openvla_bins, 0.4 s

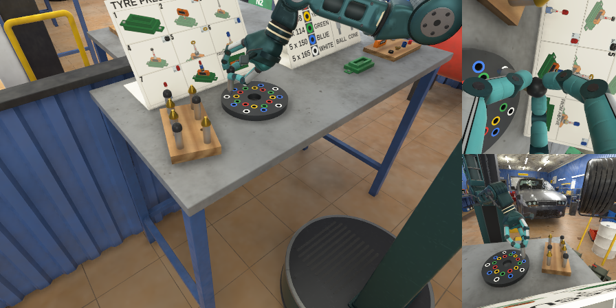R 1 -227 772, -66 18 73, -14 -98 12, 17, tips 0 -18 153, 12 7 152, -17 10 153. Base. Camera 464, -1 -75 -66

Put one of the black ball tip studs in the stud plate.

140 122 153 128 138 135 4 128 128 128 128 128 128 128 127 128 128 128 128
